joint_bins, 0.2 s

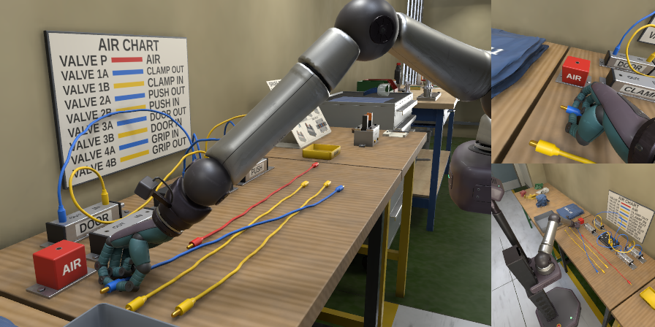R joints -45 70 -5 62 121 -9 -64, 616 504 -4, 3 48 -88, 100 -8 -1, 1, tips 17 34 105, 19 58 107, 7 44 67, -10 40 60, -21 39 54. Torso joints 720. Base. Camera 126 967 366, 45 -86 -24, -89 -46 -2

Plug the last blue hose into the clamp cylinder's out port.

131 117 133 134 131 123 115 0 128 126 129 128 129 129 128 128 126 128 129 126 128 128 126 127 128 128 128
